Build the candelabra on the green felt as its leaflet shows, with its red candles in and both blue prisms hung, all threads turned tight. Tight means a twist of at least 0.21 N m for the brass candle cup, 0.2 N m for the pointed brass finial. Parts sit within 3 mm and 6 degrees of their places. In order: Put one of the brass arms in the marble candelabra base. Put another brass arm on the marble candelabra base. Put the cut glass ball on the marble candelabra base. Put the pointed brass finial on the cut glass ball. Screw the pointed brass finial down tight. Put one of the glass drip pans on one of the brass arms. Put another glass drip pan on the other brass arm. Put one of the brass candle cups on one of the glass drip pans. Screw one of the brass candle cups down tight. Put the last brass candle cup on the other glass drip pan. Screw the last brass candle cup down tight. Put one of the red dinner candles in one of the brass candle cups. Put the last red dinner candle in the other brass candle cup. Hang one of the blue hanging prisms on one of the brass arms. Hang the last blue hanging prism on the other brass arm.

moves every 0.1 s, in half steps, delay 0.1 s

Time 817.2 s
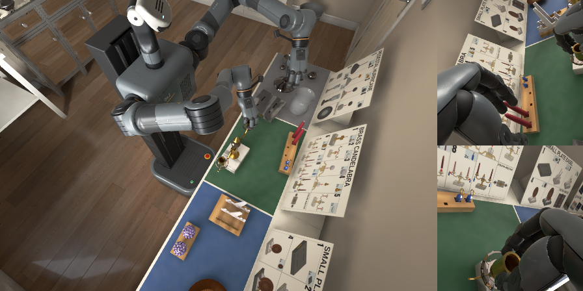C563 R529701384498600497535498406023t517526624i525566625m506566625r486543556e486617334 L573667417505600502494498600039t517481624i526426625m506425625r487460566e511625503

R497498501501400503500t500498500i500502500m500502500e463480430
R498500499503398503500t500497500i500503500m500503500
R498500499503398503500t500497500m500503500e451498416
R496502498501398503500t500498500r500499505
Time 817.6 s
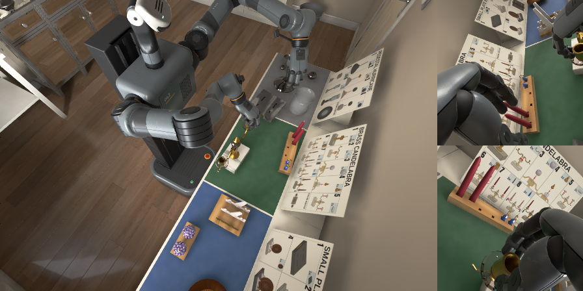C563 R529701384498600497588500453028t517524624i525569625m506568625r486543556e478613320 L572667417505600502494498600039t517481624i526426625m506425625r487460566e510625503

R496502498501396503500e447508425
R499500497502398505500m500500499r500500506
R499500497502406505500t500501500r500499505e459494463
R501502498503414503500r500499505e472466499
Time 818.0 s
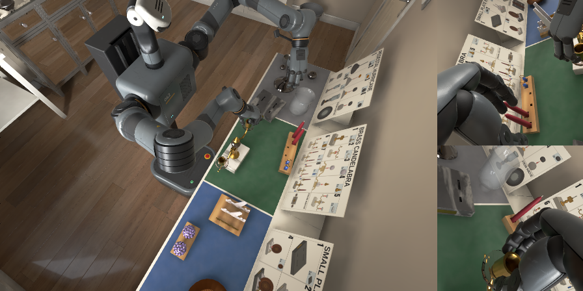C563 R528701384498600496596503528031t517522624i526570625m506570625r487542561e468614305 L572667417505600502494498600039t517481624i526426625m506425625r487460566e510625503

R503500499503426503500
R503498499503442503500
R504498500502454501500e504486517
R503498499500458500500e509542473
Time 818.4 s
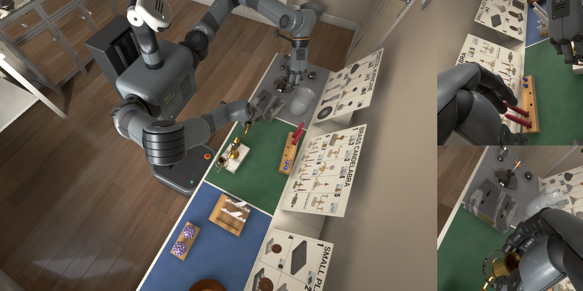C563 R528701384498600497566504575030t517523624i526570625m506570624r487541566e464605309 L572667417505600502494498600039t517481624i526426625m506425625r487460566e511625503

R499500497501456503500e514584447
R500502496500442504500e520622443
R502502496501424503500
R501500498501412503500
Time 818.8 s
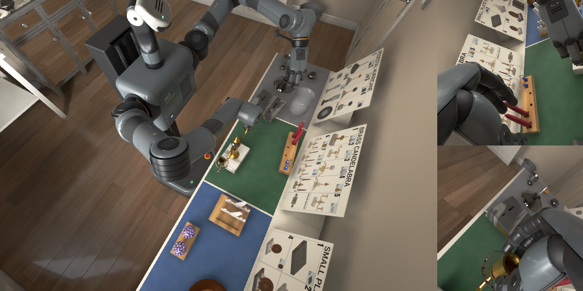C563 R529701384498600497535503594030t517523624i526570625m506570624r487541566e467621300 L572667417505600502494498600039t517481624i526426625m506425625r487460566e510625503

R502498501500404504500
R501500503500398504500
R502500501500396504500e561542570
R500500500499414502500
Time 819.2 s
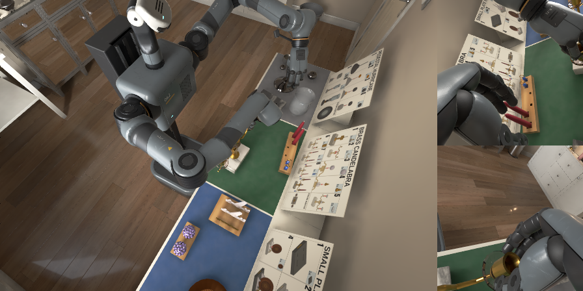C563 R529701383498600498466501594030t517523624i526570625m506570624r487541566e477640304 L572667417505600502494498600039t517481624i526426625m506425625r487460566e511626503

R500500500499456502500
R500502500497488501500
hold
hold
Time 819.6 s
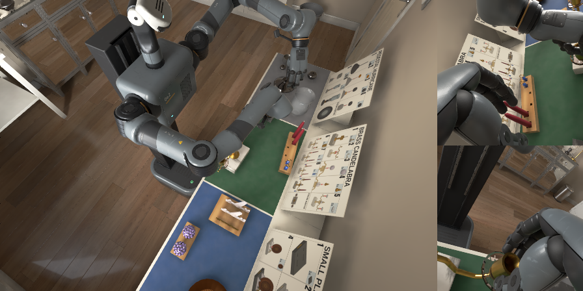C563 R529701383498600498433500574030t517523624i526570625m506570624r487541566e483643313 L573667417505600502494498600039t517481624i526426625m506425625r487460566e510625503

R500500500
hold
R500500500
R501500498
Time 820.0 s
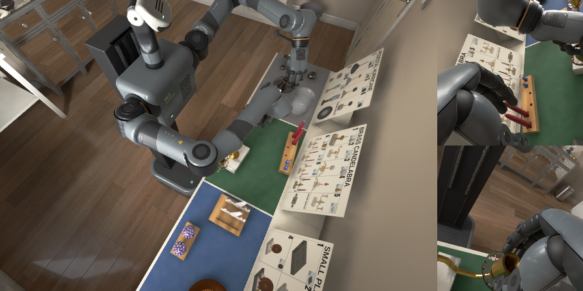C563 R529701383498600497433500574030t517523624i526570625m506570624r487541566e483643313 L573667417505600502494498600039t517481624i526426625m506425625r487460566e511625503

hold
hold
hold
R499500502500506500500t500506500i499494500m500495500
R500500500500516500500
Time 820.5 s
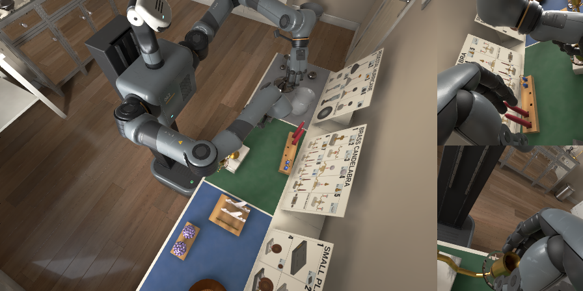C563 R529701383498600497433501574030t517523624i526570625m506570624r487541566e483643313 L572667417505600502494498600039t517481624i526426625m506425625r487460566e511625503

R498500499501532498500i499494500m500495500e484486476
R498500499499550497500t500500499i500499499m500495500
R498500499499572497500t501505499i500497499m500499500
R498500499499590497500t502510498i500495499m500498499r500500498e449462446
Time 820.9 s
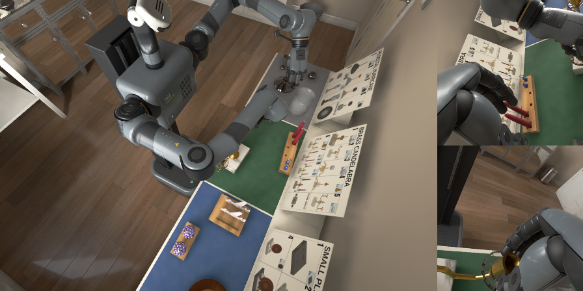C563 R529701383498600497452502588023t516526624i525566625m506566625r487541566e480640308 L573667417505600502494498600039t517481624i526426625m506425625r487460566e511626503

R498500499500596496500t502515497i499494499m500497498r500500497
R498500499500594496500m500495498e451426472
R497500501500582496500i499492498m500494498r500500497
R499500502500568496500t503512497r500500497e471414512
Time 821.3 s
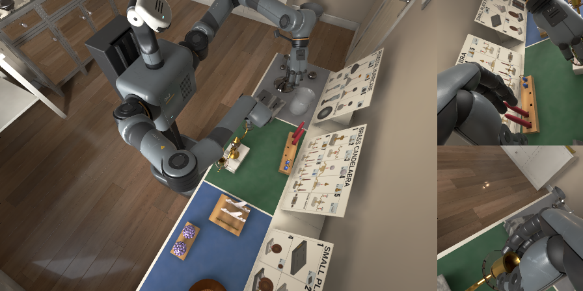C563 R529701383498600497519504598021t515528624i525566625m506566625r487541564e469629299 L572667417505600502494498600039t517481624i526426625m506425625r487460566e511625503

R500500500501560498500
R498498499501556498500t503513497r500500497
R497500501499558497500e493504491
R497500501499560497500e501558468
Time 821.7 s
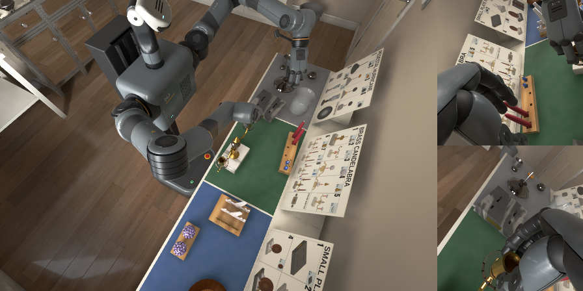C563 R529701383498600497562504579021t516528624i525565625m506565624r487541560e464614302 L572667417505600502494498600039t517481624i526426625m506425625r487460566e511625503

R500500500500566496500r500501498
R501500498500580496500
R502500501499592497500
R501500503499600497500r500501499
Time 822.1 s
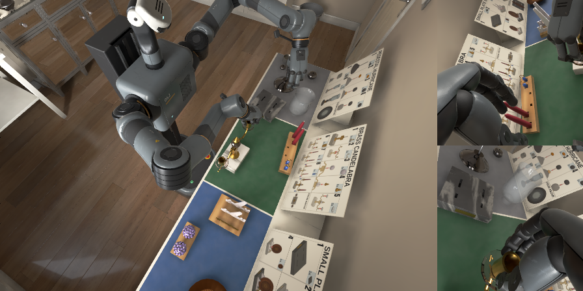C563 R529701384498600498592503538021t516528624i525566625m506565624r487542558e467623299 L573667417505600502494498600039t517481624i526426625m506425625r487460566e511625503

R502500501497602497500
R502498501497600497500e558496577
R502498501497600497500e554488586
R502500501495600496500e549492588
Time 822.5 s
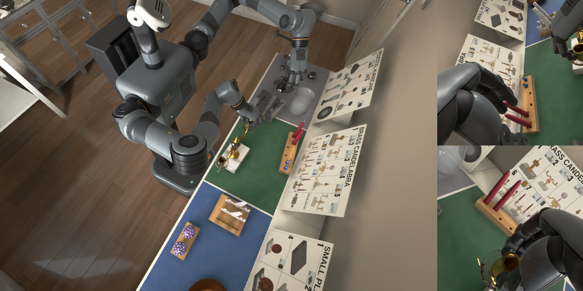C563 R529701384498600499594501465021t516528624i525565625m506565624r486542557e478625310 L572667417505600502494498600039t517481624i526426625m506425625r487460566e511625503

R500500500496600498500e542502585
R499500502496600498500e529480591
R500500500498592499500e514454595
R497498501498556499500
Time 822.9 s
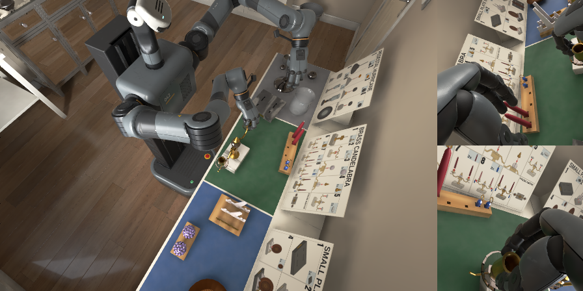C563 R530702384499600498545499410021t516528624i525565625m506565624r486543557e486623329 L572667417505600502494498600039t517481624i526426625m506425625r487460566e511626503

R497498501e501486524
R498498499499502502500
Rt503511497i499494498m500495498
Rt503509498m500496499
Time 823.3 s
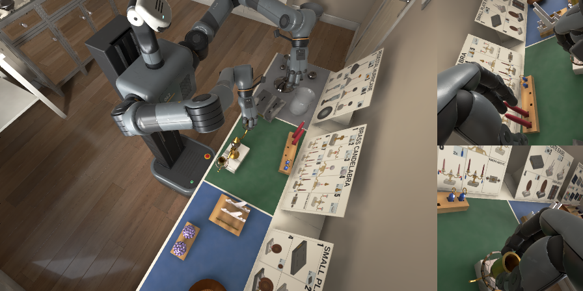C563 R529701384499600498521498402021t516528624i525565625m506565625r486543557e486618336 L572667417505600502494498600039t517481624i526426625m506425625r487460566e511625503

R499500502499492502500t501505499i500497499m500498499
R500500500499474502500t499500500i500499500m500499500
R500498500502448501500t499499500i500501500m500501500
R500498500501420503500t499499500i500501500m500502500
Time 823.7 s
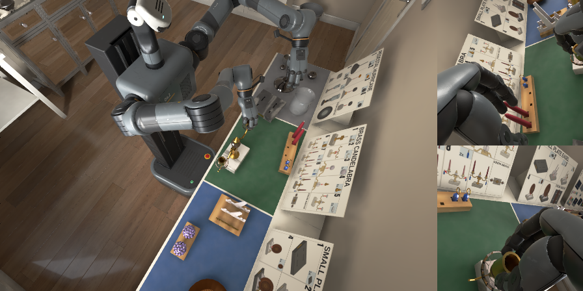C563 R529701384498600497530498405023t517527624i525566625m506566625r486543557e486617335 L572667417505600502494498600039t517481624i526426625m506425625r487460566e511625503

R497500501501404503500t500498500i500502500m500503500e467480434
R496500500503398503500t500498500i500503500m500503500
R498500499503396503500t500496500i500504500m500504500r500499504e453492417
R498500499501396503500t500498500m500502500r500498506
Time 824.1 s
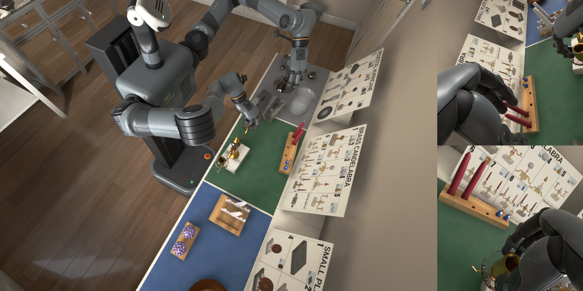C563 R529701384498600497583500444028t516524624i525568625m506569625r486543557e480614322 L572667417505600502494498600039t517481624i526426625m506425625r487460566e510625503

R498500499501398503500i500501500r500498507e447506421
R499500497502398505500r500499505
R499500497502402505500r500500504e455500452
R499502497503410503500e466480479
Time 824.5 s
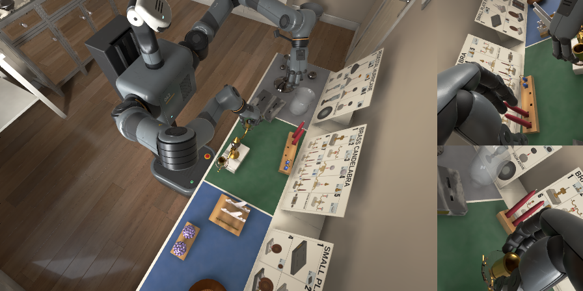C563 R529701384498600496598503519032t516522624i526571625m506571625r487540564e469614306 L572667417505600502494498600039t517481624i526426625m506425625r487460566e510625503

R501500498503418503500e478450517
R501498498503434503500
R504496500502450501500
R504498500502458501500e508512497
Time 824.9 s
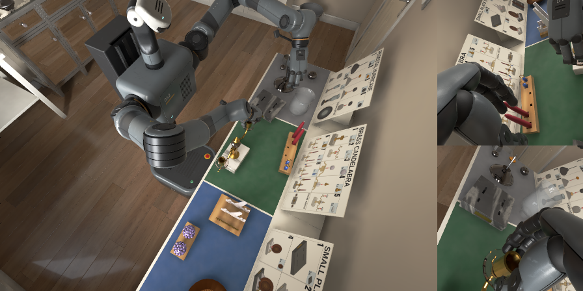C563 R528702383498600497570504572032t516522624i526571625m506571625r487541566e464606308 L572667417505600502494498600039t517481624i526426625m506425625r487460566e511626503

R502500501502458501500e512564457
R499502497499452502500e515600444
R500500496499434502500e522628449
R501500498500418504500
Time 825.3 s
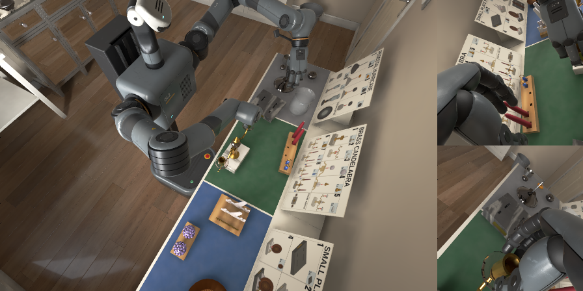C563 R529701384499600497542503590032t516522624i526571625m506571625r487541566e466617302 L572667417505600502494498600039t517481624i526426625m506425625r487460566e510625503

R501500498500408504500
R502500501501400503500
R502500501500396504500e559550560
R502500501500400504500
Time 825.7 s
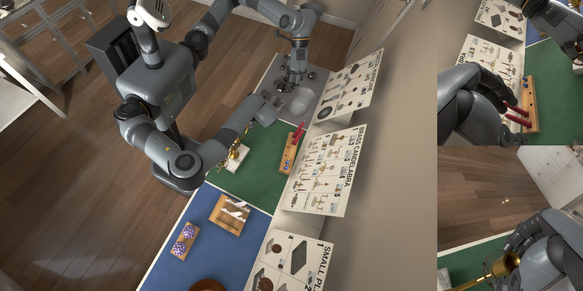C563 R529701383499600498477502597032t516522624i526571625m506571625r487541566e475638302 L572667417505600502494498600039t517481624i526426625m506425625r487460566e511625503

R501500503499432502500e539510556
R499502502497472501500
hold
hold
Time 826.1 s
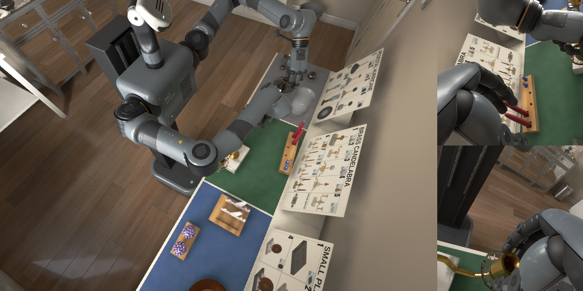C563 R529701384498600498433500574032t516522624i526571625m506571625r487541566e483642313 L573668418505600502494498600039t517481624i526426625m506425625r487460566e510625503

hold
R502500501500500500500
R502500501500502500500t501507500i499494500m500495500
R500500500500508500500
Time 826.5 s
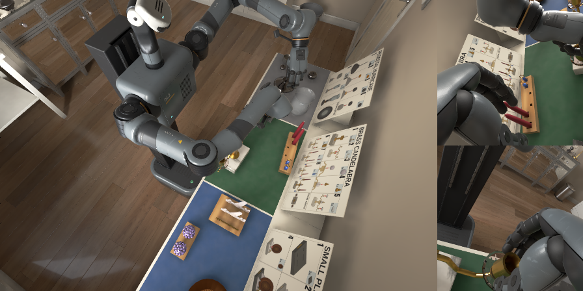C563 R529701383498600498433501574032t516522624i526571625m506571625r487541566e483642313 L572667417505600502494498600039t517481624i526426625m506425625r487460566e511625503

R498500499500520500500t500507500i499494500m500494500
R498500499499536497500t500501499i500498499m500494499
R498500499499556497500t501504499i500497499m500499499
R498500499499580497500t502509498i500495499m500498499e454470445
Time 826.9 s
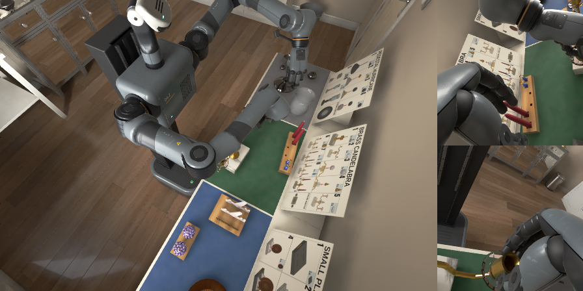C563 R529701383498600497445501583023t516526624i525566625m506565625r487541566e481641310 L573667417505600502494498600039t517481624i526426625m506425625r487460566e511625503

R498500499499594497500t502514497i499494499m500497499r500500497
R498500499500596496500t503516496i499492498m500495498e445436457
R497500501500592496500m500494498r500500497
R497498501502578496500t503514497r500500497e463414499
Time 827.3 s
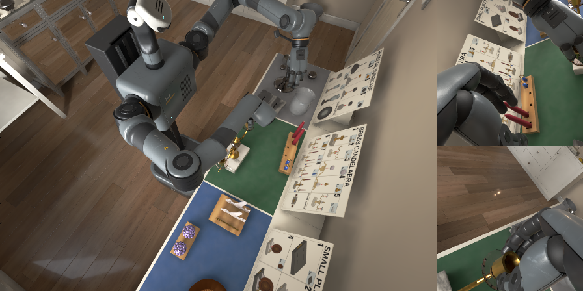C563 R529702383498600496507504600021t515528624i525566625m506565625r487541564e471632299 L572667417505600502494498600039t517481624i526426625m506425625r487460566e511625503

R497498501502564496500r500500497
R500498500499558497500r500500497e482422527
R498500499499558497500e489464511
R497500503499558497500r500501497e495524481
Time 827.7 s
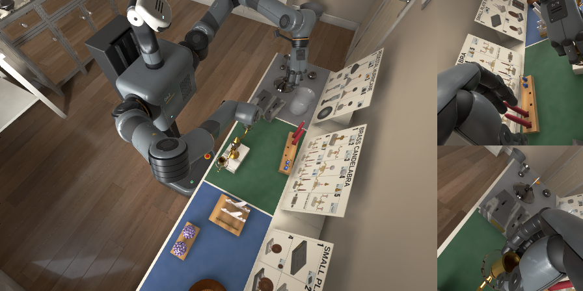C563 R529701383498600497556504583021t516528624i525566625m506565624r487541561e465615302 L572667417505600502494498600039t517481624i526426625m506425625r487460566e511625503

R497500501501560498500e503562468
R501500498500568496500
R502500501498584495500r500501498
R501500503497596497500
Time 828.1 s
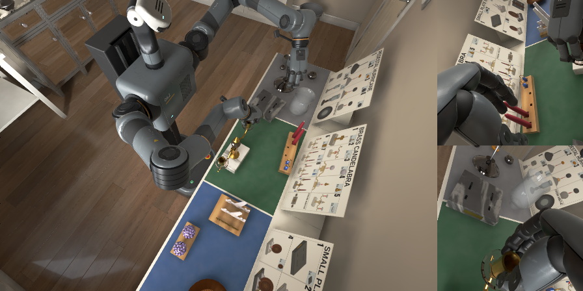C563 R529701383498600498587503549021t516528624i525566625m506565625r487542558e465623298 L573667417505600502494498600039t517481624i526426625m506425625r487460566e511625503

R501498503500600496500
R501500503498600495500e558498568
R502500501497602497500
R502498501496602498500e554490588
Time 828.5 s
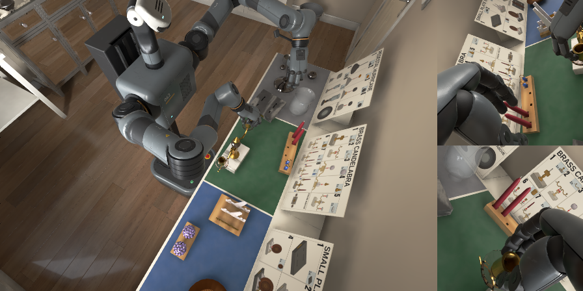C563 R529702384498600499598502478021t516528624i525566625m506565624r486542556e476625308 L572667417505600502494498600039t517481624i526426625m506425625r487460566e511625503

R502498501496600498500e546492590
R502500501497600497500e539498586
R500500500497600497500e524470595
R499498502496582498500e510452589
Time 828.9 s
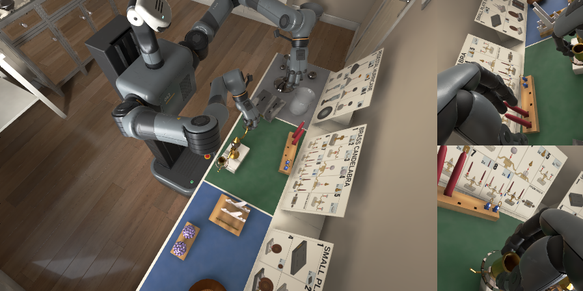C563 R529702384499600499555500417021t516528624i525566625m506565624r486542556e485624325 L572667417505600502494498600039t517481624i526426625m506425625r487460566e511625503

R499498502497542501500
hold
hold
R500498500500500500500t504512497i499492498m500495498
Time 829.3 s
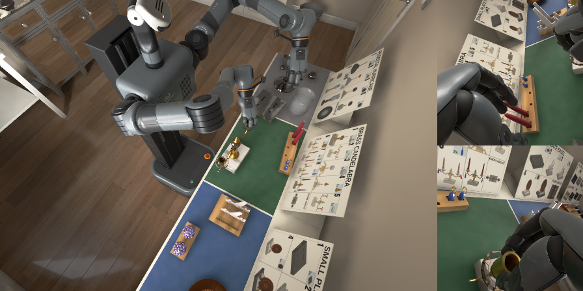C563 R529702384498600498521498402021t516528624i525566625m506565625r486542556e487618336 L572667417505600502494498600039t517481624i526426625m506425625r487460566e511625503

Rt503510497i499493498m500496498r500501500
hold
R500500500500492500500t501506499i500496499m500498499
R500500500500476500500t500501500i500499500m500499500r500499500
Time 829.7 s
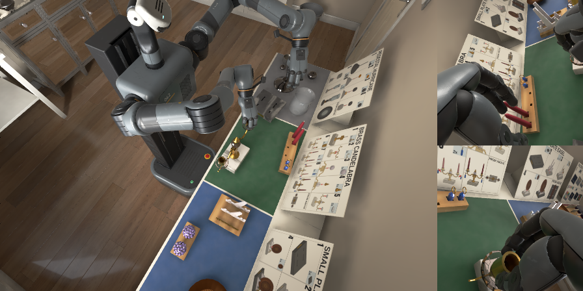C563 R529702384498600497521498402021t517528624i525566625m506565624r486543556e487618336 L572667417505600502494498600039t517481624i526426625m506425625r487460566e511625503

R500498500499452502500t500499500i500501500m500501500e486482477
R499498502501424503500t500499500i500502500m500502500
R499500502501404503500t500498500i500502500m500502500
R498500499503398503500t500498500i500503500m500503500e461484424
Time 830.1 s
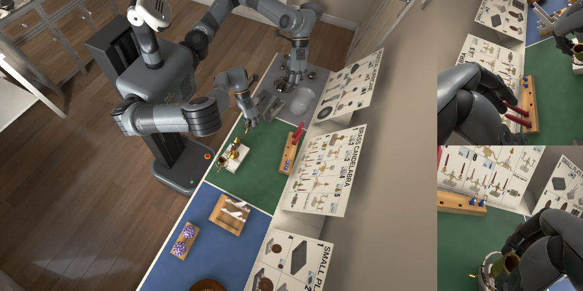C563 R530701384498600497554498416025t517526624i525567625m506567625r486542556e484615331 L573667417505600502494498600039t517481624i526426625m506425625r487460566e511625503

R496500498502398505500t500495500i500504500m500505500r500499503
R496500498501396503500t500497500i500502500m500503500r500498506
R498500499501396503500t500499500m500501500r500498506e446506418
R499500497503398503500r500499506
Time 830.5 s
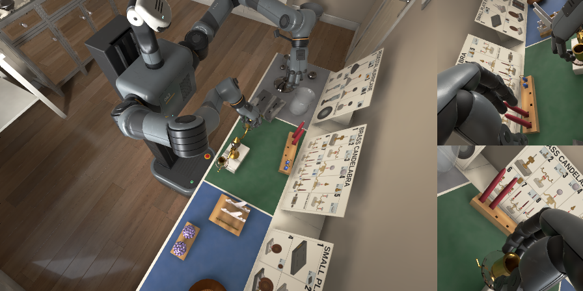C563 R529701384498600497598501478033t517522624i526571625m506571625r487541559e475614314 L572667417505600502494498600039t517481624i526426625m506425625r487460566e510625503

R499500497503402503500r500500505e454500450
R499502497502410505500
R501500498502416505500e478452515
R503500499503432503500e489438541
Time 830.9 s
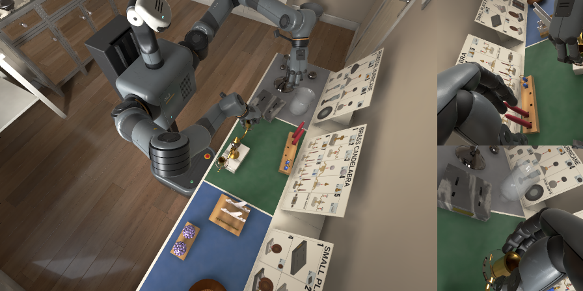C563 R528702384498600496587504550032t517522624i526571625m506571625r487540566e465613303 L572667417505600502494498600039t517481624i526426625m506425625r487460566e510625503

R504496500502450501500e497456538
R504496500502458501500e504506500
R501500498502458501500e512558462
R499502497501452503500e515594445
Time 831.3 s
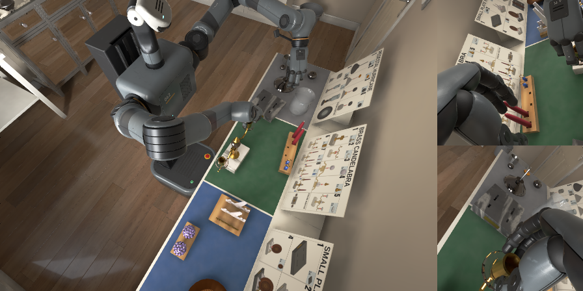C563 R529701384498600497558503581032t517522624i526571625m506571625r487540566e464606308 L572667418505600502494498600039t517481624i526426625m506425625r487460566e511625503

R502502496498438504500e524626449
R501500498499422502500
R501500498501408503500
R502500501500400504500
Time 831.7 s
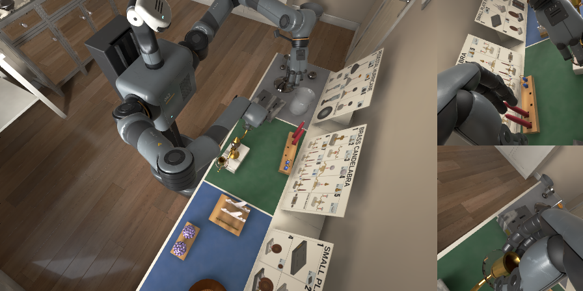C563 R529702383499600497516503599032t517523624i526571625m506571625r487540566e469629299 L572667417505600502494498600039t517481624i526426625m506425625r487460566e510625503

R501500503500396504500e561550561
R502500501500398504500
R502500501501428503500
R500500500499468502500
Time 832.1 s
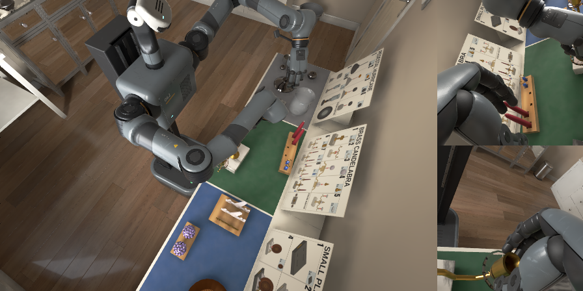C563 R529701383499600498444501583032t517523624i526571625m506571625r487540566e481642309 L573667417505600502494498600039t517481624i526426625m506425625r487460566e510625503

R498500499
hold
Rt500503499i500497499m500499500
R502500501498506499500t500507499i499493499m500495500
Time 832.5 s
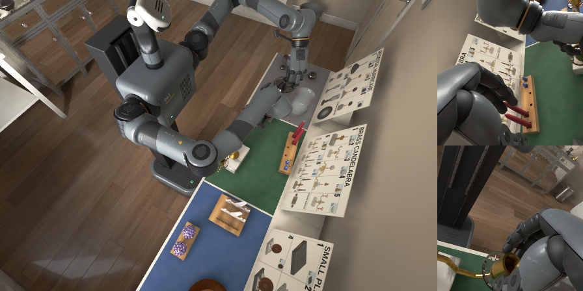C563 R529701383498600498433500574032t517523624i526571625m506571625r487540566e483643313 L572667417505600502494498600039t517481624i526426625m506425625r487460566e511625503

R502500501498512499500
R498500499498526499500t500499500m500495500e488488482
R498500499501544498500t500498500i500501500m500495500
R498500499499566497500m500498500
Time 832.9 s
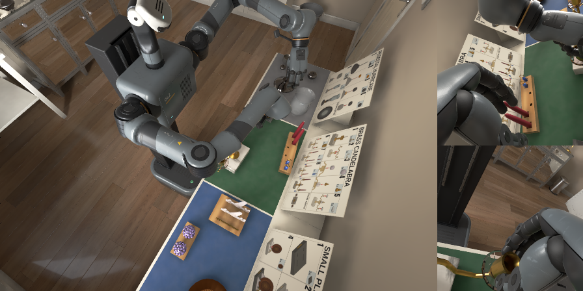C563 R529702383498600497441501581024t516526624i525566625m506566625r487540566e482642311 L573667417505600502494498600039t517481624i526426625m506425625r487460566e511625503

R498500499499586497500t501506499i500499500e451460446
R498500499500596496500t501511498i500495499m500497498r500500498
R498498499500596496500t501513497i499493498m500495497r500500497
R498498499500586496500m500494497
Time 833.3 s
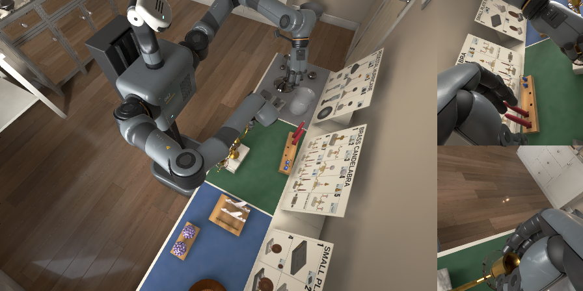C563 R529702383498600496497503600023t516526623i525566625m506565625r487540566e472634300 L573667417505600502494498600039t517481624i526426625m506425625r487460566e511625503

R499498502500570496500t502511498m500493498r500500497e470412509
R499498502500560496500r500500497
R500498500499558497500
R497500501501558498500r500500497e490488498
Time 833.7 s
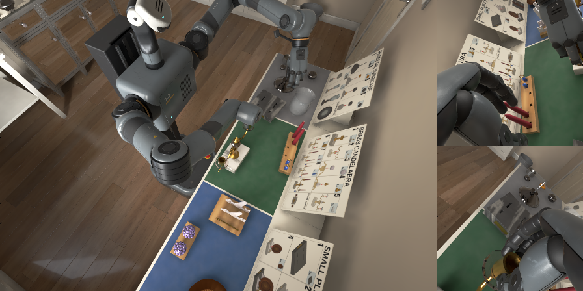C563 R529702383498600497550504586022t516527623i525565624m506565625r487540562e466617301 L572667417505600502494498600039t517481624i526426625m506425625r487460566e511625503

R497500501501558498500e498544473
R500498500500562496500e504562469
R501500498500576496500r500501498
R500500500499590497500
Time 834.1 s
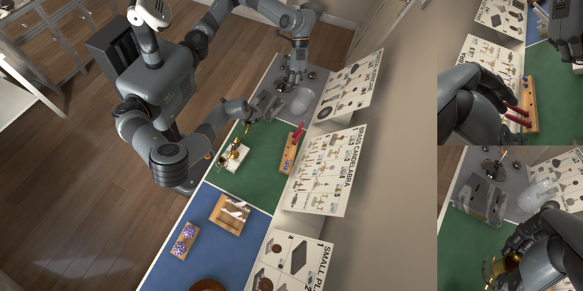C563 R529701384498600497582503556021t516527624i525565624m506565625r487540559e465621298 L572667417505600502494498600039t517481624i526426625m506425625r487460566e510625503

R501500503499598497500
R501500503497602497500r500501499e558502562
R500498500497602497500e559492575
R500498500497600497500
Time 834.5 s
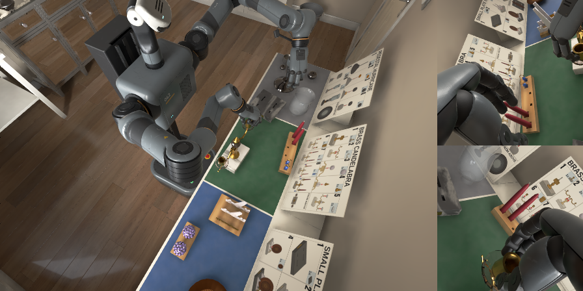C563 R529702384498600498599502489021t516527624i525565624m506565625r487541557e474625305 L572667417505600502494498600039t517481624i526426625m506425625r487460566e511625503

R500500500497600497500e549492588
R500500500497600497500
R500498500496600498500e532486588
R498500499498598499500e518454599
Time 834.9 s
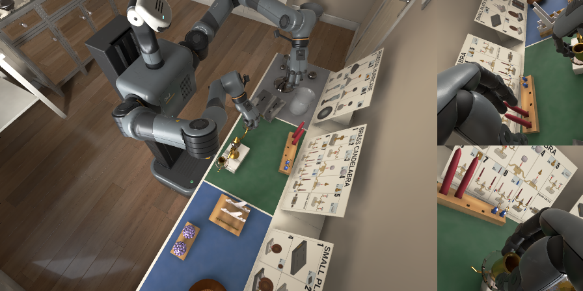C563 R529702384499600499565500424021t516527624i525565624m506565625r487542557e484625322 L572667417505600502494498600039t517481624i526426625m506425625r487460566e511625503

R497498501498568499500e504454576
R497498501497528501500
hold
Rt502509498m500494498r500501499
